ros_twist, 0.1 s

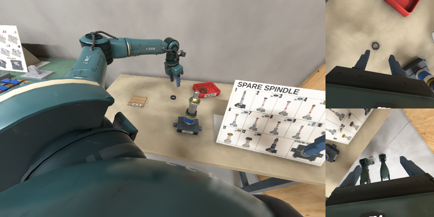R 387 -155 275, 0 0 -100, 0 -100 0, 110. L 538 419 141, 21 -5 -98, -22 -98 0, 55. Base. Head 46 46. Camera 85 58 505, 48 50 -72, 72 -69 0

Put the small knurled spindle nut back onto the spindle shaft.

right_twist: {linear: {x: 0.000, y: 0.000, z: 0.000}, angular: {x: 0.00, y: 0.00, z: 0.00}}
right_gripper: {position: 0.110}
left_twist: {linear: {x: 0.033, y: 0.032, z: -0.166}, angular: {x: 0.05, y: 0.33, z: 0.86}}
left_gripper: {position: 0.055}
cmd_vel: {linear: {x: 0.000, y: 0.000}, angular: {z: 0.00}}
head: {pan: 0.00, tilt: 0.00}
